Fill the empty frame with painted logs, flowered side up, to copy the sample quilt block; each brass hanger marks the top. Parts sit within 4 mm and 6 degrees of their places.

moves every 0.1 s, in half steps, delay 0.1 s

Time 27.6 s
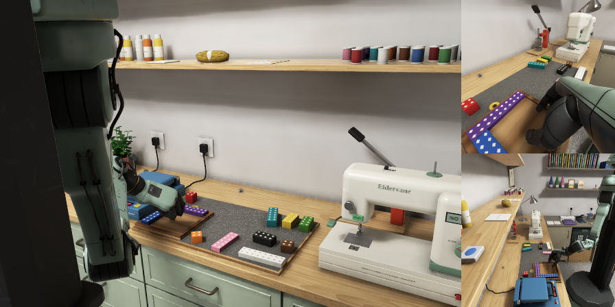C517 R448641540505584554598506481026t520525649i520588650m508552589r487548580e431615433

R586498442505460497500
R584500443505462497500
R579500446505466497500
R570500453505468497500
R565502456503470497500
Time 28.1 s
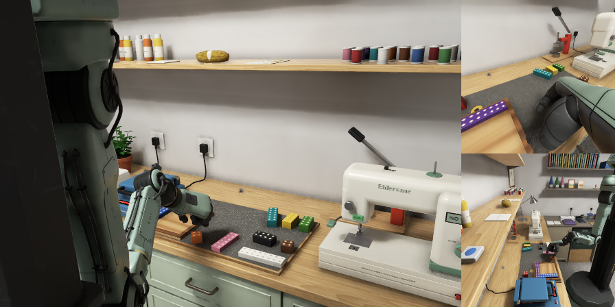C517 R470640524486582555598504518026t520525649i520588650m508552589r487548580e441622405

R562504459504474499500
R562504459504474499500
R560502459503474497500
R558502462503474497500
R558504462502474499500
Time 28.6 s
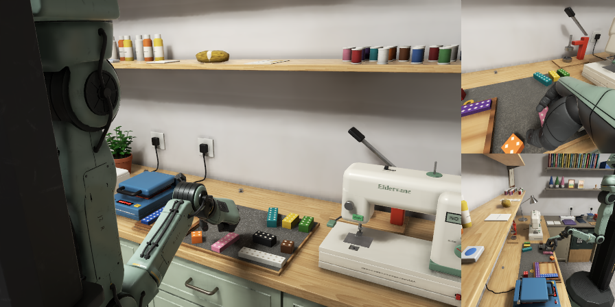C517 R486641513473581552590502544026t520525649i520588650m508552589r487548580e439622393

R560504461502474499500
R560504461504474499500
R560504461502472499500
R564504458502470499500
R571508456502468499500
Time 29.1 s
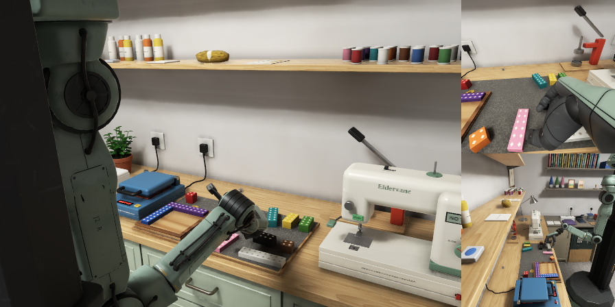C517 R502642502460579545575501566026t520525649i520588650m508552589r487548580e442622397

R575508453502466501500
R571508455502468501500
R564508460502472499500
R546510471502478499500
R528510480500486500500
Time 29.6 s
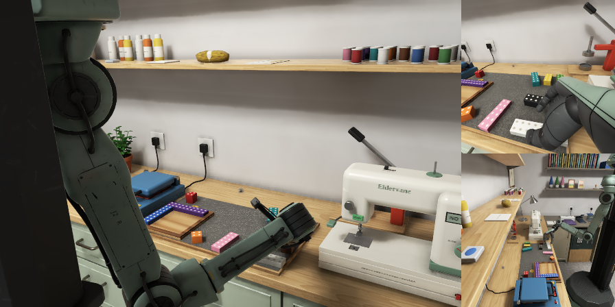C517 R520644489448578535553498585026t520525649i520588650m508552589r487548580e459620405

R512506491498492501500
hold
R500500500
hold
R498502501
R493512504
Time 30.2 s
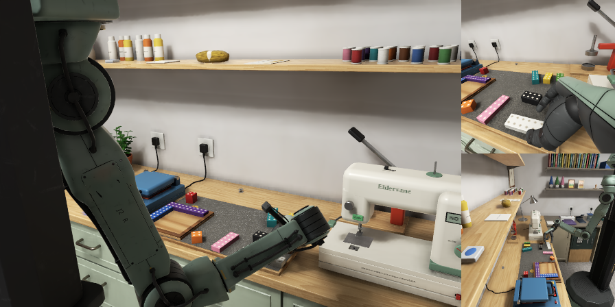C517 R522645487445578532549499587026t520525649i520588650m508552589r487548580e465619407

R486522508t500502500i500498500
R484526508
R489524507i500496500
R495516503t500504500i500494500
R498510501t500505500i501493500
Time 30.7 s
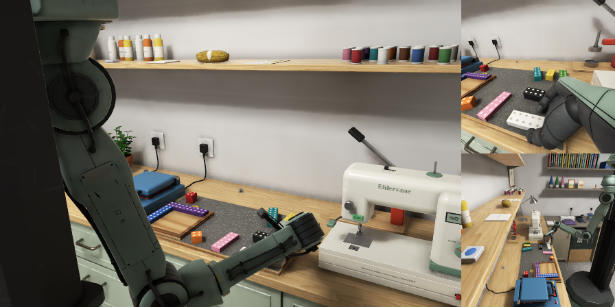C517 R520650489445578532549499587023t520527649i520586651m508552589r487548580e462620406

Ri501493500
Rt500504500
Rt500501500i500496499
Rt500506499i501493498m500500499r500500498
Rt500509498i501489497m500500496r500500496
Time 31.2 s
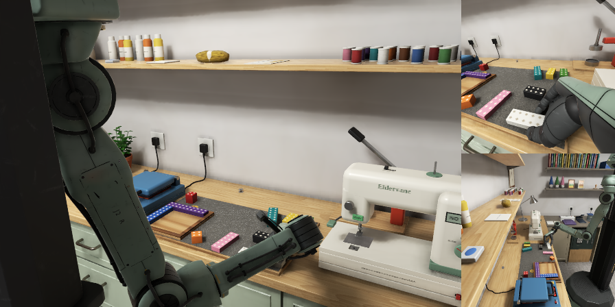C517 R519652489446578532549499587017t520530649i521580651m508552589r487548580e462620406

Rt500511497
R498498501t501512497i502489497m500500496r500500496
R498486501i502489497m500500496r500500497
R493474504m500500496r500500497
R474468519500502500500t501511498m500500496r500500497
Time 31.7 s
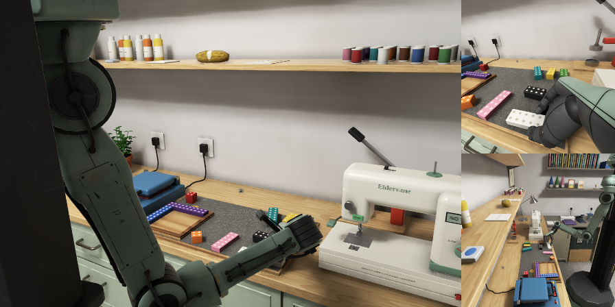C517 R519651489445578532549499587015t519531649i521578650m508553584r487548574e462620406

R449470534
R424474549498500501500m500500496r500501497
R406480560496500501500
R396486567497500503500t502511498m500500497r500501497
R392488570499502502500m500501498r500501498
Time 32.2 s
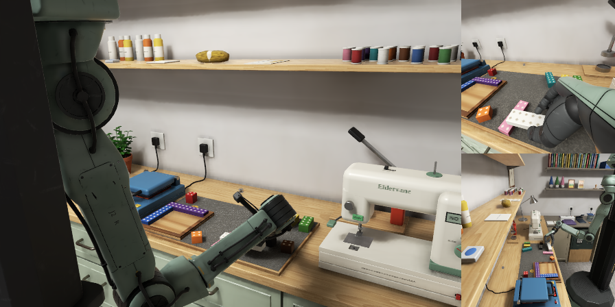C517 R503643500446578530550501587015t519531649i521578650m508553578r487549570e454621406

R392492568499502502500
R390494570499500502500m500501499r500502499
R390498570499500502500
R392500570499502502500
R396502569499502504500
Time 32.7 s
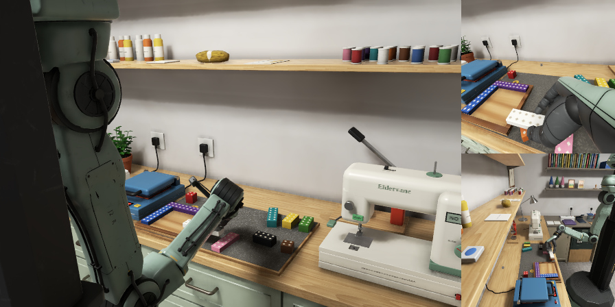C517 R473641519445578528550504587016t520531649i521578650m508554576r487551568e447622406

R401504565
R417506553499502502500
R433506543
R454508531
R472510520
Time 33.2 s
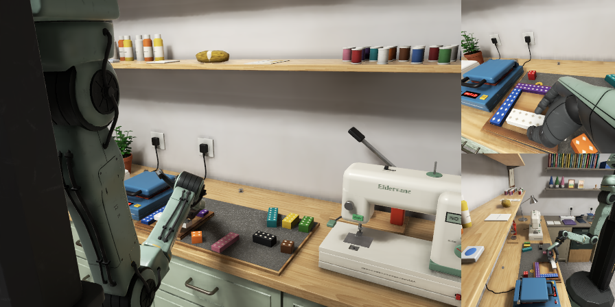C517 R448643535443578527551507586016t520531649i521578650m508554576r487552568e445621412

R486506510
R497500503500500500500
hold
hold
R502512501496500501500
